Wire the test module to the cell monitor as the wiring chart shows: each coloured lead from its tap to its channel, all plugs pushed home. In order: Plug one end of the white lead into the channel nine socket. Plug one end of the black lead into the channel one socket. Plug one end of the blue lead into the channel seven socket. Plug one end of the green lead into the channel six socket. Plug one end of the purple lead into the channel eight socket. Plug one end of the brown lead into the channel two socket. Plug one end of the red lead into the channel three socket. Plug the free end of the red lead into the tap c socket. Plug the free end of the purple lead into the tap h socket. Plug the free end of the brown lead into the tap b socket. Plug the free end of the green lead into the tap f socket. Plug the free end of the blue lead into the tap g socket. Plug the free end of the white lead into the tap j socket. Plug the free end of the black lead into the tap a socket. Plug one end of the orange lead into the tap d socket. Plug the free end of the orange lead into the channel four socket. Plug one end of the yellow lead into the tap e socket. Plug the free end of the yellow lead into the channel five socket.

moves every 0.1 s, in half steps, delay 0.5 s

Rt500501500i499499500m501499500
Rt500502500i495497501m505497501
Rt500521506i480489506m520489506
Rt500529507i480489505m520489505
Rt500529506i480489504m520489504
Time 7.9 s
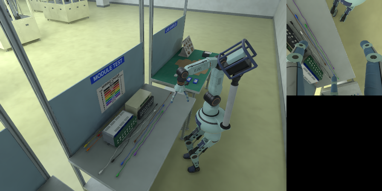C537 R578730544499600500511500401142t500418647i571541647m429541647e659663574

Rt500533500i480488501m520488501
Rt500536494i480488500m520488500
Rt500536490i480489498m520489498
Rt500533484i481489496m519489496
Rt500530480i484491495m516491495
Rt500527477i489494496m511494496
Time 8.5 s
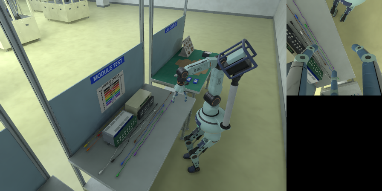C537 R578730544499600499511500401097t500446654i550529652m450529652e659663574

Rt500521478
Rt500517480
Rt500510481
R500504500t500505490
R500516500t500501495e500516500
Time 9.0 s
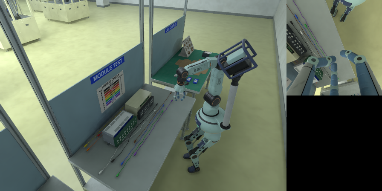C537 R578730544499600499511500401017t500502637i521512649m479512649e659663574

R502530499t500500496e500532500
R504540500t500500496e500546500
R503544501500500500500t500500496e500546500
R498552501e498544501
R496548500e498542501
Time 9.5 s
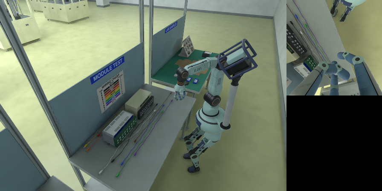C537 R578731544499600499511500401026t500528605i515509647m485509647e659663574

R500540500e500540500
R502536499t500500501e501540502
R500536500e501540502
R498542501t500500502e500540500
R498542501t500500502e500540500
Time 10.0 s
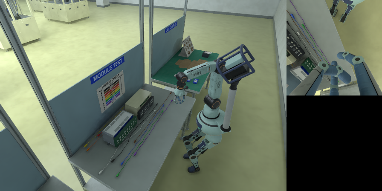C537 R578742544500600500511500401026t500528600i515509647m485509647e658673574

R500540500e500540500
R500538500e501540502
R500540500e499540503
R499542498e499540503
R500538500e501540502
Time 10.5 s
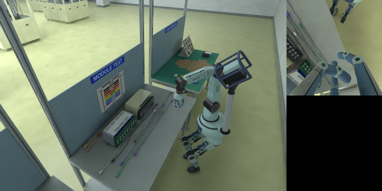C537 R578753544500600499511500401026t500528601i515509647m485509647e658684574

R500526500e502540504
R500512500e502526504
hold
hold
R500502500500500500500
